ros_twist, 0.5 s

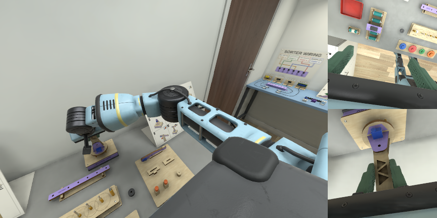R 620 -11 154, 52 -1 -85, 2 100 0, 29. L 373 400 418, 0 0 -100, 0 -100 0, 110. Base. Head -37 35. Camera 117 -53 578, 66 -49 -57, -60 -80 0

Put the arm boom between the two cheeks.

right_twist: {linear: {x: 0.000, y: 0.002, z: -0.025}, angular: {x: 0.00, y: 0.00, z: 0.00}}
right_gripper: {position: 0.000}
left_twist: {linear: {x: 0.000, y: 0.000, z: 0.000}, angular: {x: 0.00, y: 0.00, z: 0.00}}
left_gripper: {position: 0.110}
cmd_vel: {linear: {x: 0.000, y: 0.000}, angular: {z: 0.000}}
head: {pan: 0.00, tilt: 0.00}
